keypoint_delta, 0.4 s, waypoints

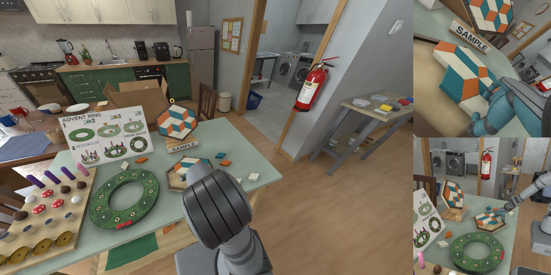R -27 623 426, -4 100 1, 17 -1 99, 21, tips 14 15 91, 14 62 92, 6 38 54. Base. Camera 1449, 0 63 78, 100 0 0

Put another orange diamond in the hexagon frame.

R500488500499500493501500507t499495500i499505500m500500501 B500501500
